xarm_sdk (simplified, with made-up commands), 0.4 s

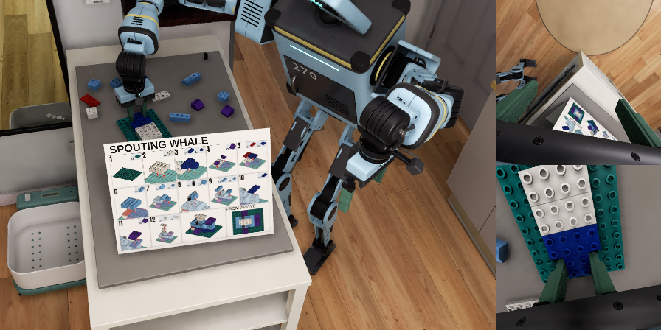R 509 -401 41, 0 0 -100, 94 -33 0, 30. L 582 396 379, 0 0 -100, 100 -10 0, 110. Base. Camera 1365 647 1296, -55 -39 -74, -63 78 6
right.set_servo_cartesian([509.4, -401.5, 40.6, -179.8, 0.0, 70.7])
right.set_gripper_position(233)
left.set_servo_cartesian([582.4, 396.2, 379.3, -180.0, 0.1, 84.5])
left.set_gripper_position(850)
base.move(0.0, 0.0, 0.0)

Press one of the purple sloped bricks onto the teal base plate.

right.set_servo_cartesian([507.9, -401.3, 40.6, -179.5, 0.5, 70.7])
right.set_gripper_position(310)
left.set_servo_cartesian([583.4, 395.5, 379.9, -180.0, 0.1, 84.4])
base.move(0.1, -0.1, 0.0)
